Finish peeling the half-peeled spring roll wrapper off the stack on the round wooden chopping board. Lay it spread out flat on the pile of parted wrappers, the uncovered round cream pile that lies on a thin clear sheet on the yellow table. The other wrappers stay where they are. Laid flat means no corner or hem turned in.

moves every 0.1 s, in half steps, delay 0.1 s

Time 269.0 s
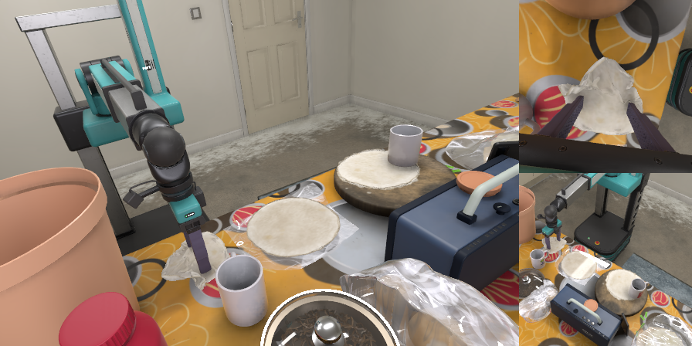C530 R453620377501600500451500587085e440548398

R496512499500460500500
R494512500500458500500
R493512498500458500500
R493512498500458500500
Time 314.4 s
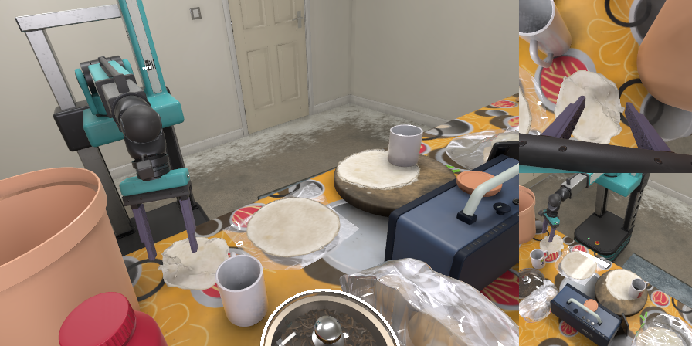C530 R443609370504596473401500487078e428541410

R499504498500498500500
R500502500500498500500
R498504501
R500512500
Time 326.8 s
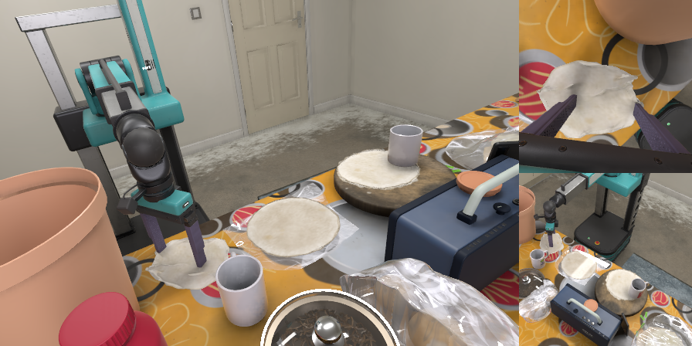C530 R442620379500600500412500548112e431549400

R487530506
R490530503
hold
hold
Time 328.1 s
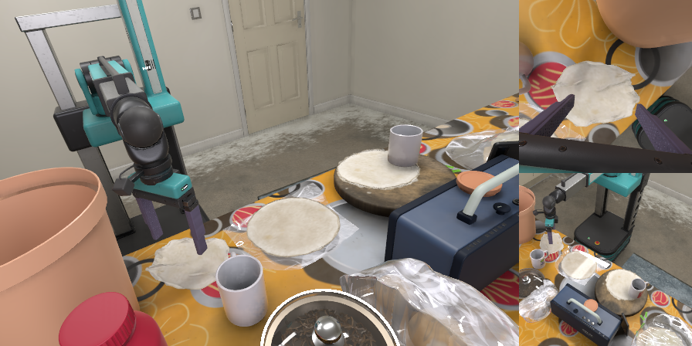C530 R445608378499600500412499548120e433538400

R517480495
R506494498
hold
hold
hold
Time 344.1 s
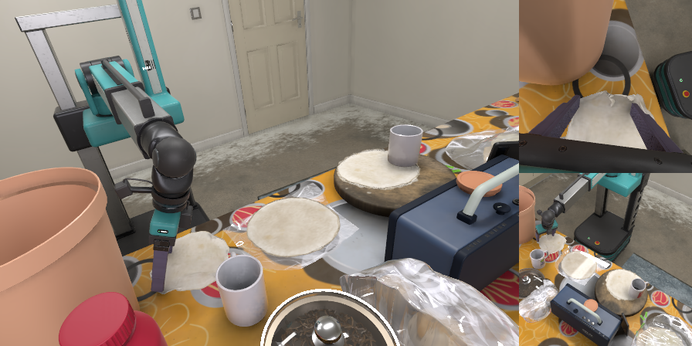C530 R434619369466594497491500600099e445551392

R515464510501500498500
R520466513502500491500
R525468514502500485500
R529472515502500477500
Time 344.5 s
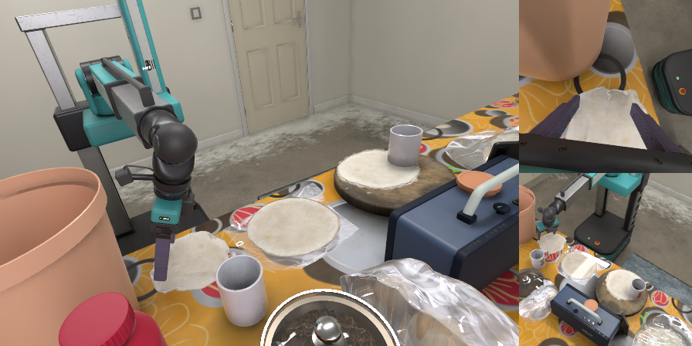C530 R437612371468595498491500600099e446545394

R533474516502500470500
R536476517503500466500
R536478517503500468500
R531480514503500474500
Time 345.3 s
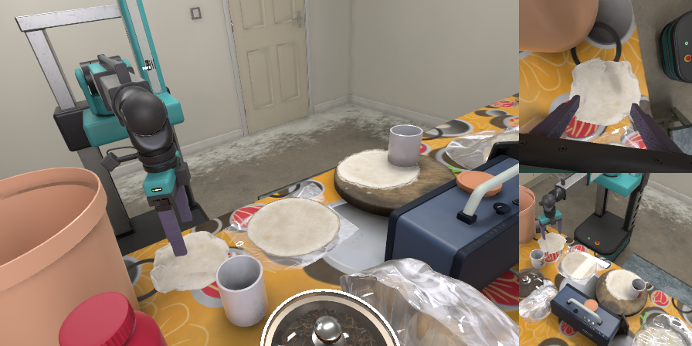C530 R449603377500600500491500600099e436534398

hold
hold
hold
R500502500
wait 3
R508506492500506500494
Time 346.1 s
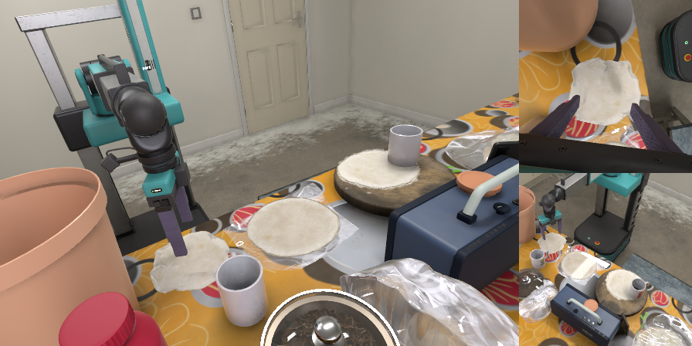C530 R449603377501600501491499600099e436534398

R517510481500512500464
R527514472500522500500
R532516464498530501460
R533520462498534501464
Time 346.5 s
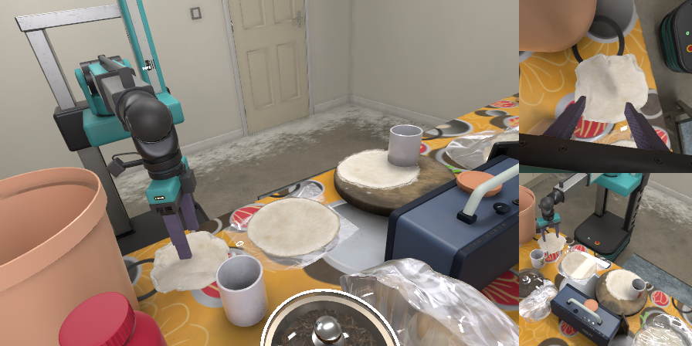C530 R453606372501600501503499600065e439536394

R533520462498534501500
R529520469500526500500
R521520478500514500500
R511522489500506500500
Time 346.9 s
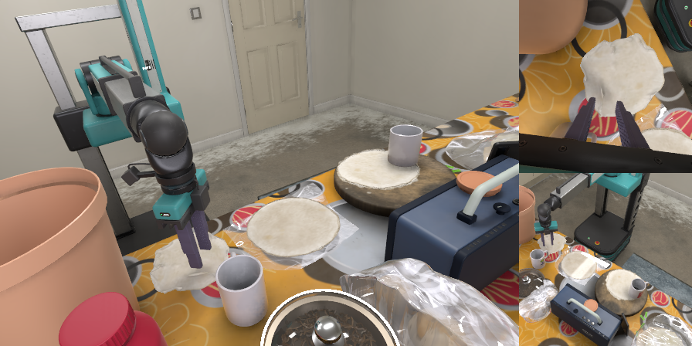C530 R459610365500600500524500597040e446539387

R505526495498502499504
R500528500
R500528500500500500506
R500524500
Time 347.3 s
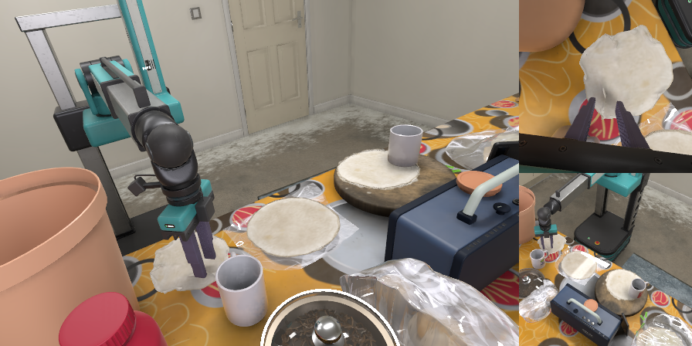C530 R460615364500600499525501597040e447544386

R500520500
R500512500
R500504500
hold
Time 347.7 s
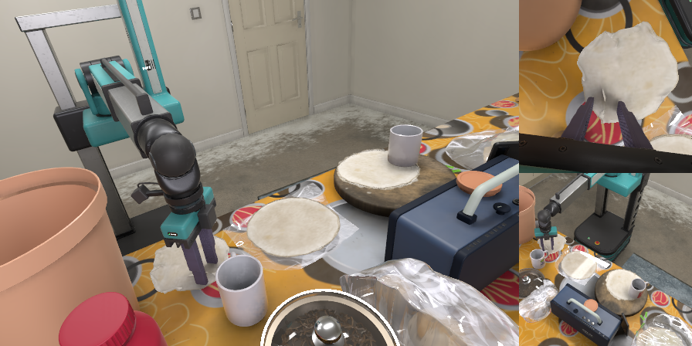C530 R460619364500600500525500597046e447548386

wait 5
R500498500
hold
hold
hold
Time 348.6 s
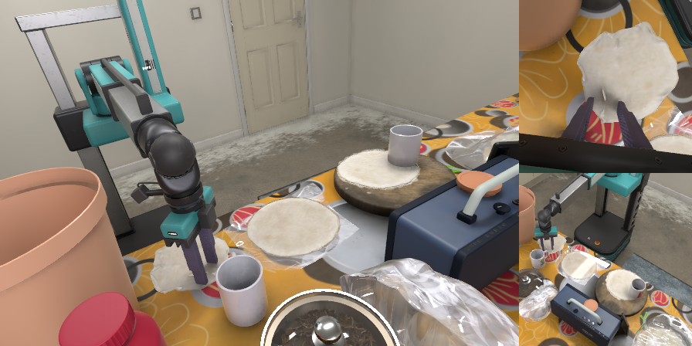C530 R460619364500600500525500597046e447547386

R500504500
R500508500
R500512500
R502514499
R500518500
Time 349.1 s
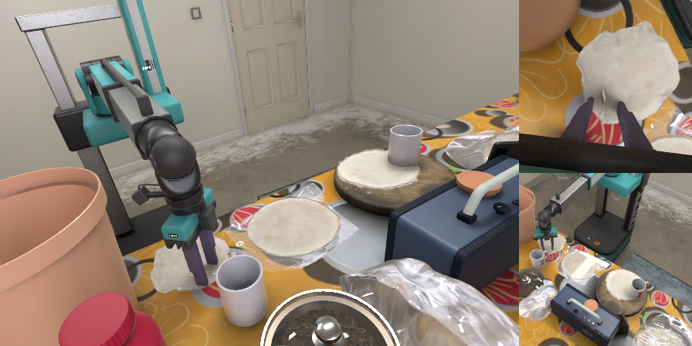C530 R460620364500600500525500597046e447548386

R500522500
R500524500
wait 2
R500526500
R500528500
R501530498500498500506
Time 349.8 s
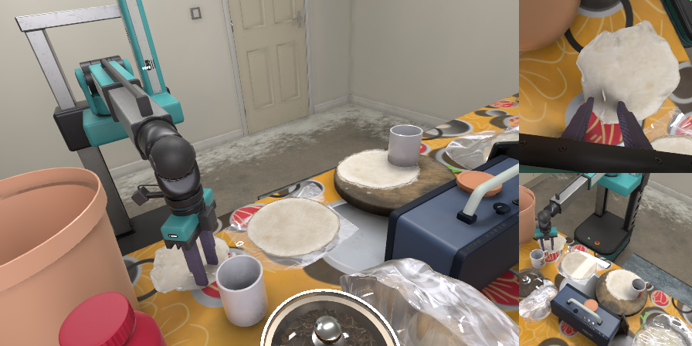C530 R460620364500600500525500597046e447549385

R501530496
R500530494500496500512
R500530492
R499530490500496500519
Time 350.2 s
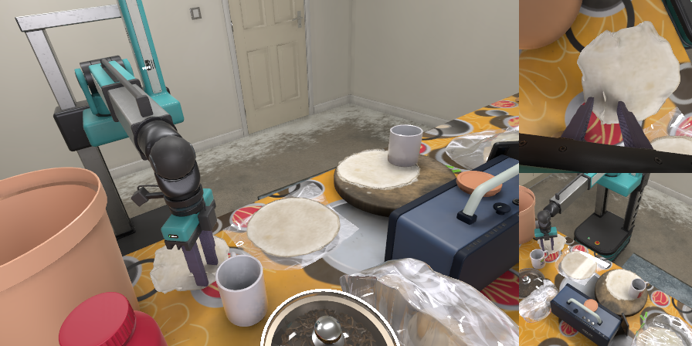C530 R460620364500600500524500597046e447549385

R500530492
R500530492500498500507
R499530490500498500500
R500530492500498500507
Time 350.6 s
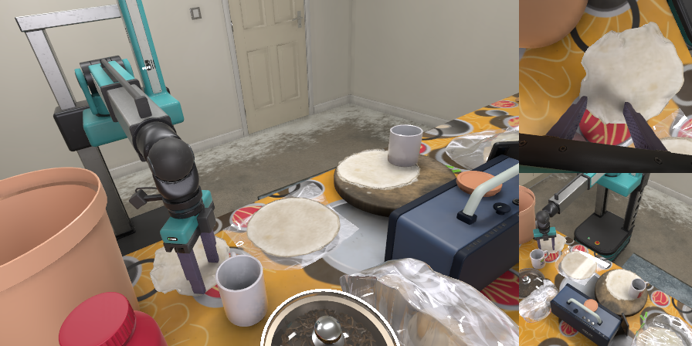C530 R460620363500600500522500597071e447549384

R499530490
R500528492500498500500
R500526494
R500526494
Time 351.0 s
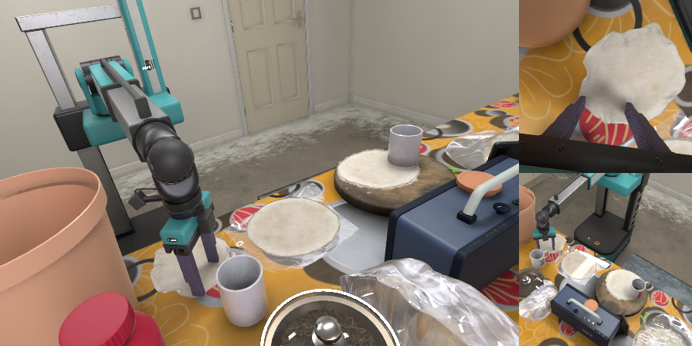C530 R460620362500600500521500598077e447549383

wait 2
R499500498
R498492499
R492474508
R485456521
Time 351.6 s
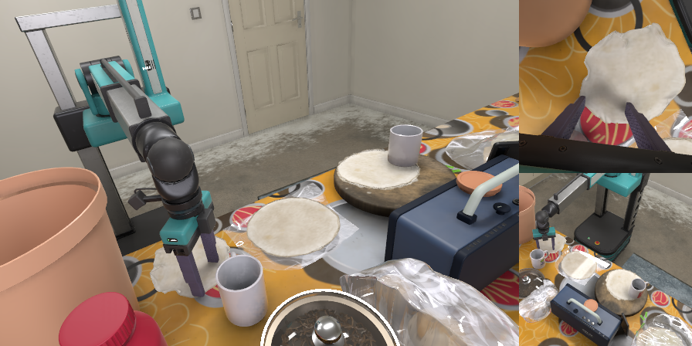C530 R460619362500600500521500598078e447548383

R480452531
R477458536
R474462541
R475466542
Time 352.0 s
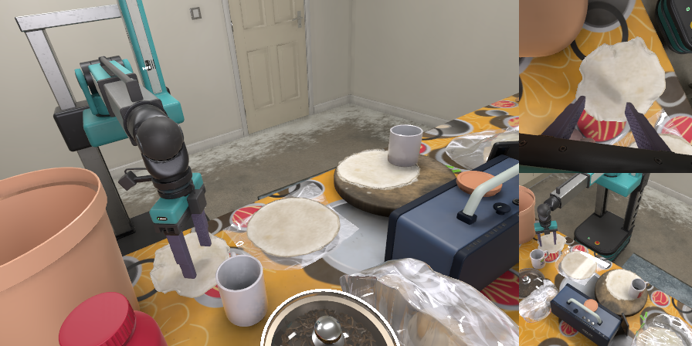C530 R456610367501600500521500598078e443540389

R475474538
R480480531
R488490518
hold
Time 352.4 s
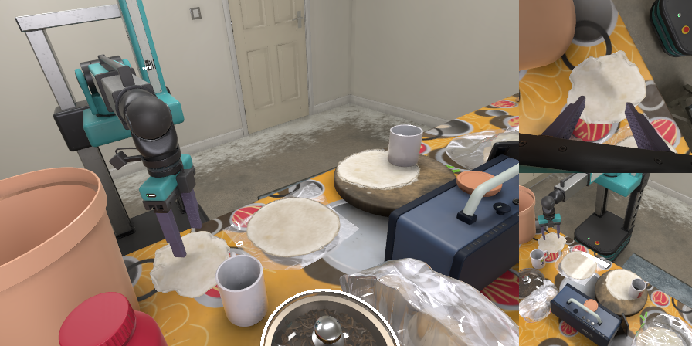C530 R451604375501600500521500598078e438535397

R500500500
hold
hold
R498502501500498500500
R494502502500494500500
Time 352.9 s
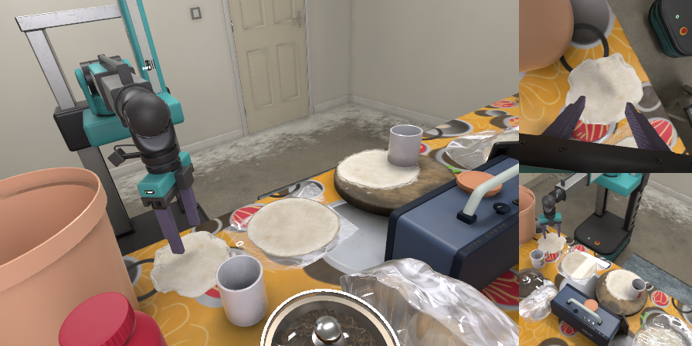C530 R451604376500600500521500598078e438534397

R492502500499492502500
R490504501499490502500
R490504501501488502500
R488504501501484502497
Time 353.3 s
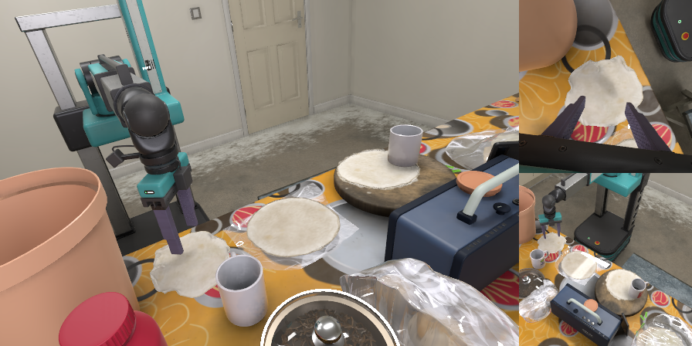C530 R449604376499600500516501599078e437535398

R488504501499480502500
R488504501499478502500
R484504500499474502500
R484504500499470504500
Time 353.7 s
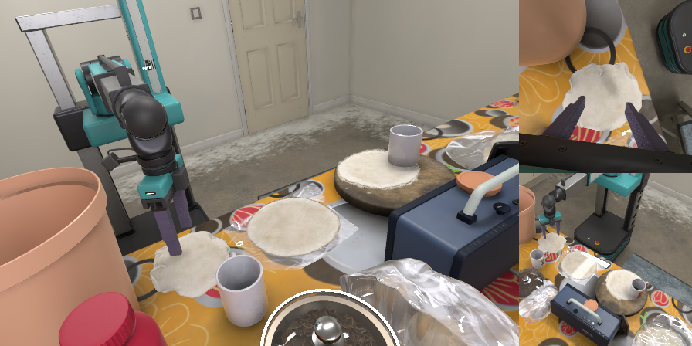C530 R447605376498600499502501600078e436536399

R484504502499468504497
R484506502497466505495
R482506501497464505500
R482504501499464504500
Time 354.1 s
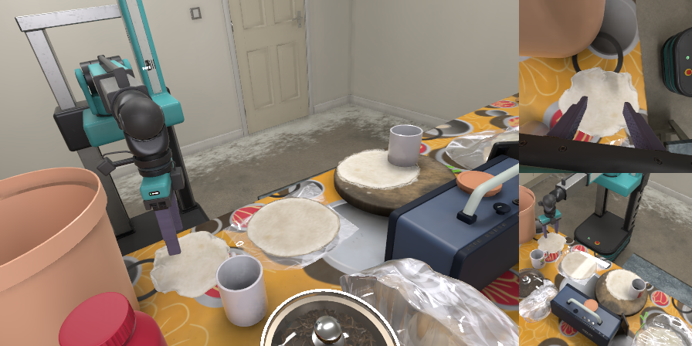C530 R443606377496600497479502598070e434537400

R484504500499464504500
R483506499497464505496
R482506501497464505500
R482504501499466504500
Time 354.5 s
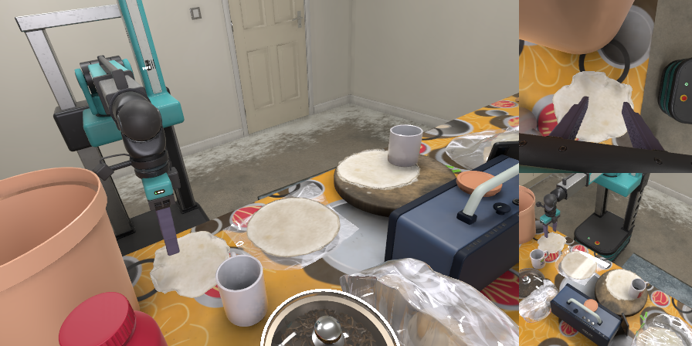C530 R439607377493600494454502589066e432538403

R484504500499468504500
R484506500499470504500
R484506500499472504500
R485506500499476502500
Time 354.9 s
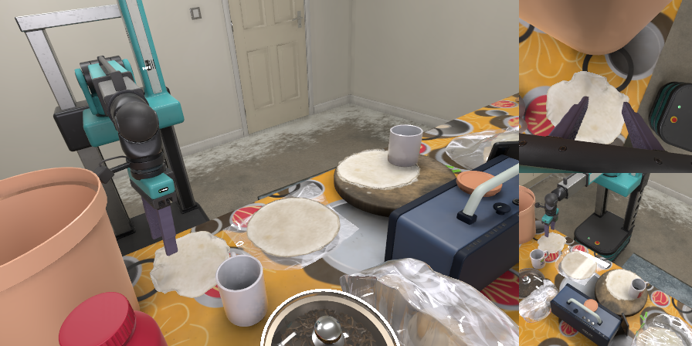C530 R436608377492599492434501575066e429539405

R485506500499480502500
R488506501499484502500
R490506501499488502500
R492506500499490502500
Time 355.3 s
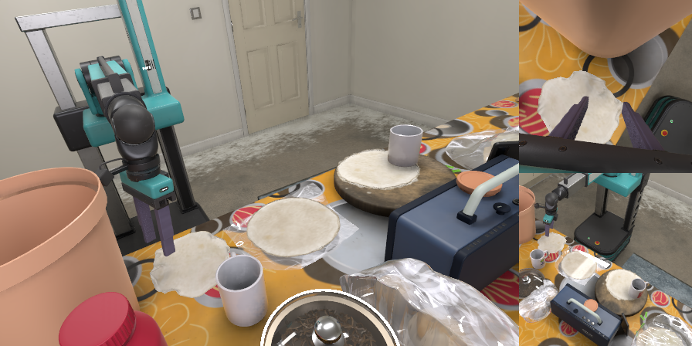C530 R433609377492599490424500564066e427540407

R492506500
R494508500
R496518501
R500530500500500500504
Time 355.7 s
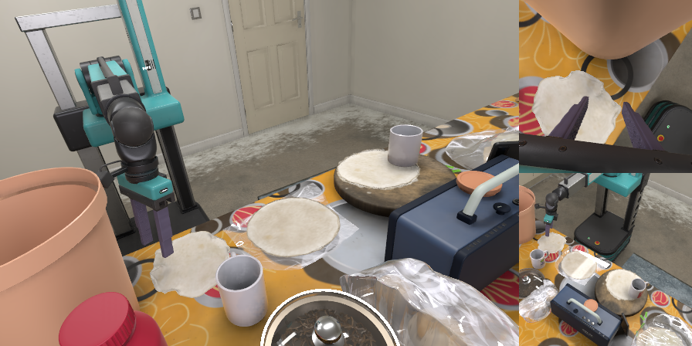C530 R431611377491599489421500561066e426541407

R500536500
R500532500
R500520500
hold
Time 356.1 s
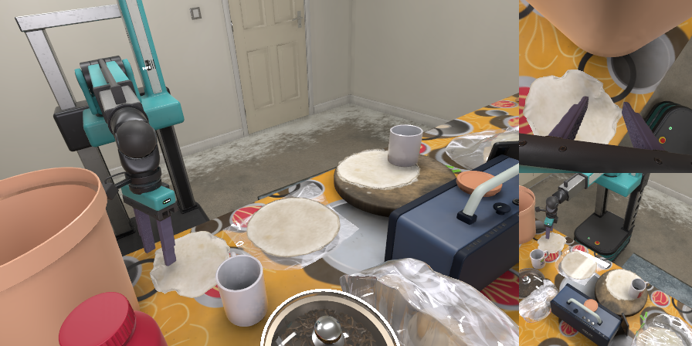C530 R431618377491599489421500561070e426547407

hold
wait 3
R500502500
R500508500
R500514500
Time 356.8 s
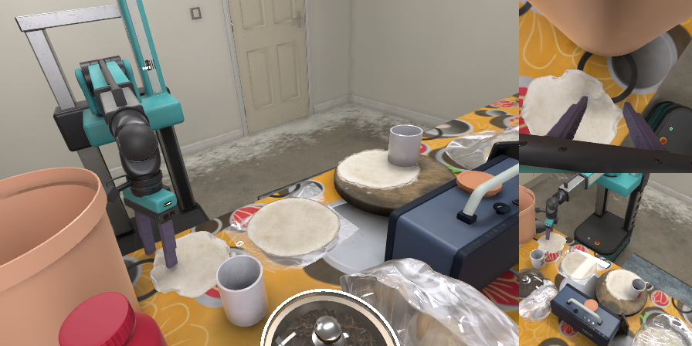C530 R431619377491599489421500561070e426548407

R500516500
R500518500
R500522500502500499500
R500524500
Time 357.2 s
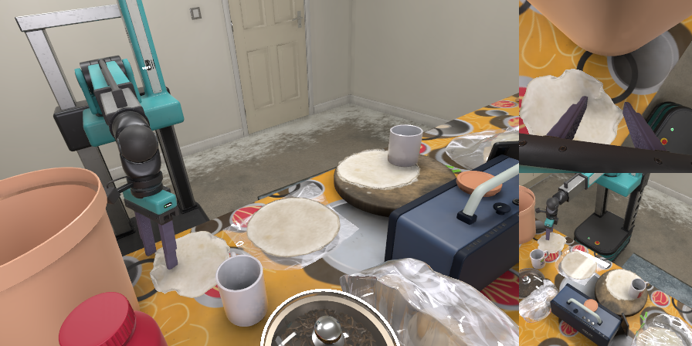C530 R431619377491599488421500561070e426549407

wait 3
R500526500
R498528501501500502507
R496528501501498502500
R495528504501496502513
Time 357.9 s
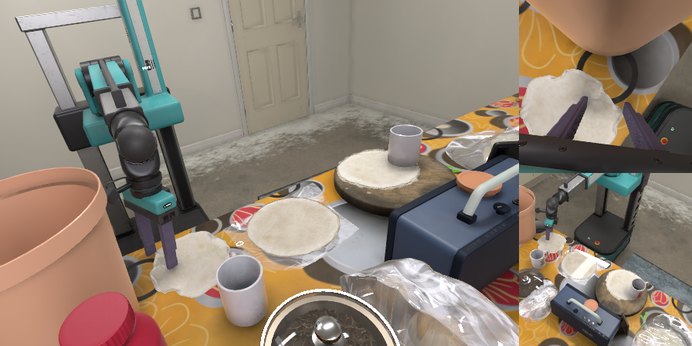C530 R431619377492599488421501561070e425549407

R491528505502496501500
R491528505502496501507
R489530505501496502500
R489528505501496502507
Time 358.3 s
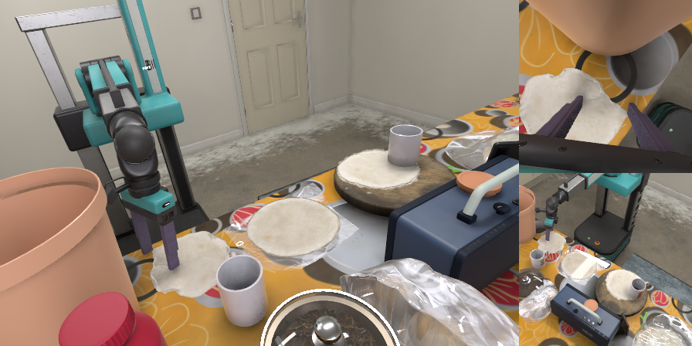C530 R430619378493599488419501559088e424549408

R487528506
hold
R490530503501498504500
hold
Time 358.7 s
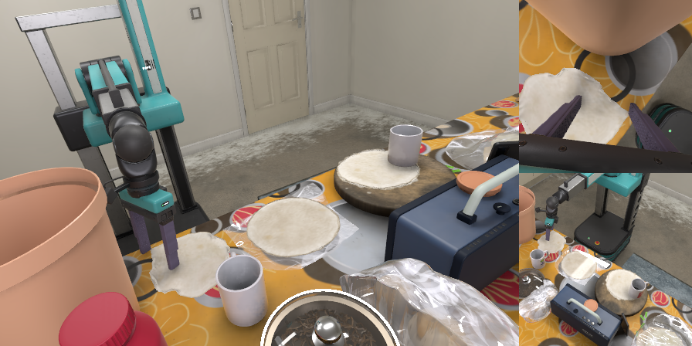C530 R430619378493599488419501558093e423549408

R490530503501498502500
hold
hold
R498500499
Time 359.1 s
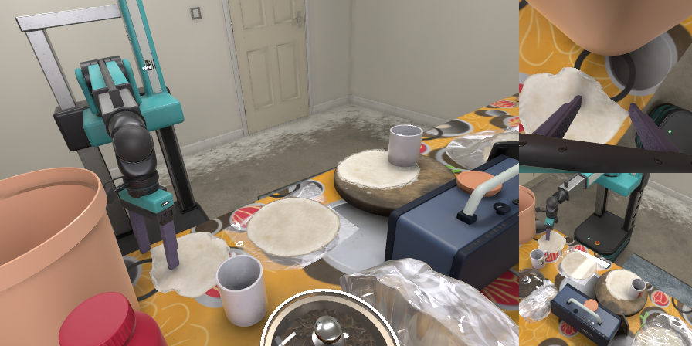C530 R430619378493599488418501558093e423549408

R498496501
R509480495
R520458497
R533450491504500499500
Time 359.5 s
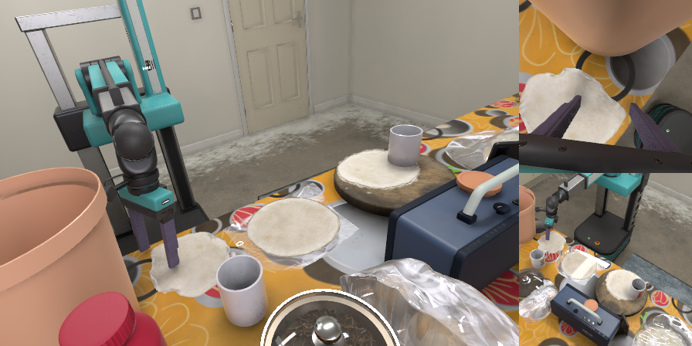C530 R430617378492599489418500557095e424547408

R540454489507500496500
R545460490510500493500
R547464489514500492500
R545472490512500492500
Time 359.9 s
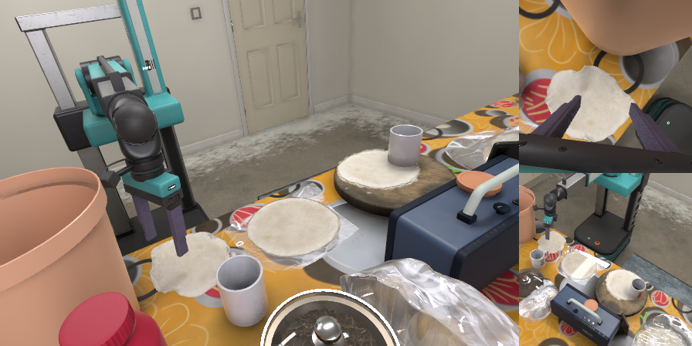C530 R439607376495600494418499557095e430539403

R537478492510500493500
R520488497
R508498498
hold
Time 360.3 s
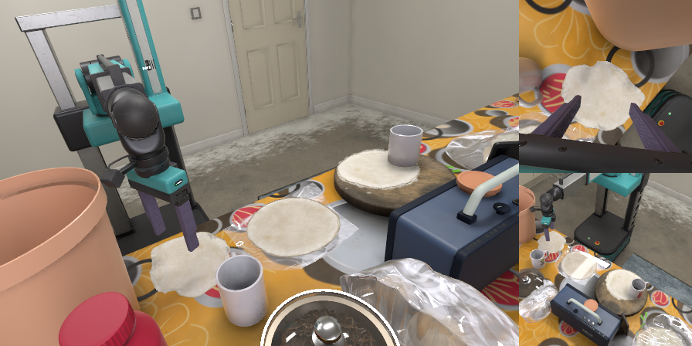C530 R445603374499600501418499557095e434534396

hold
hold
R498502501500496500500
R497502503500494500500
R497504503500490500500
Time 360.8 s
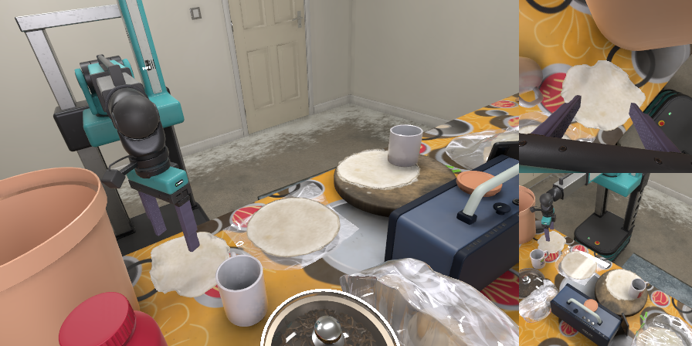C530 R445604375499600501418499557095e434534396

R497504503500488500496
R497504505500486500500
R497504505500484500492
R495506505500478500500
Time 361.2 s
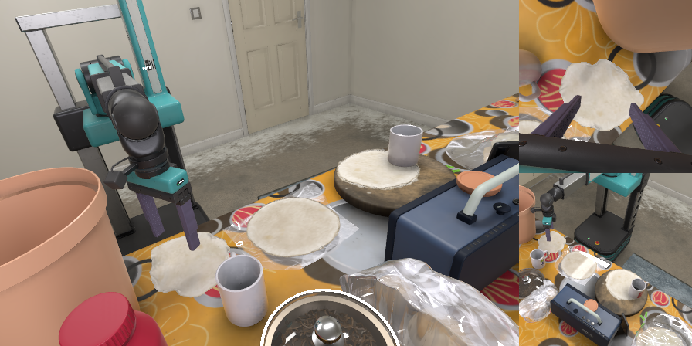C530 R444604375499600500413499550095e433535397

R495508505500474500487
R496508507500472500500
R496506507500468500494
R494506508500464500500
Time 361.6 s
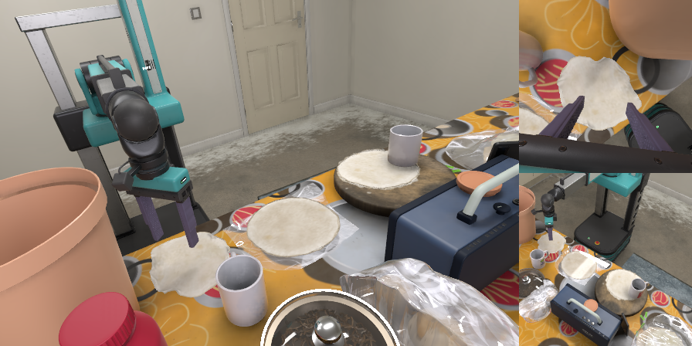C530 R444606377499600500406499534082e432536399

R494508508499462498495
R494508508499464498500
R494508508500464500497
R496508507500468500500
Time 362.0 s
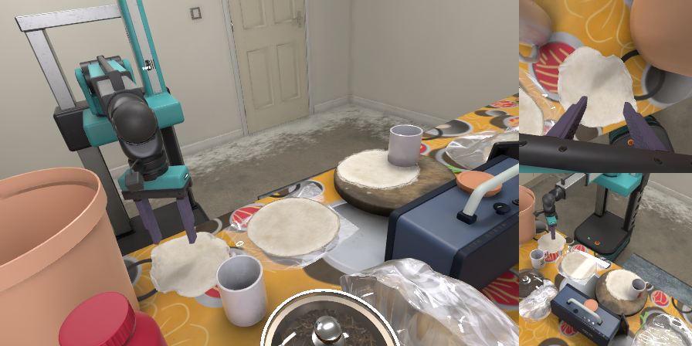C530 R442607378500600500400500508071e431538401

R495508505500472500500
R495508505500476500500
R497506505500480500500
R497506505500484500500
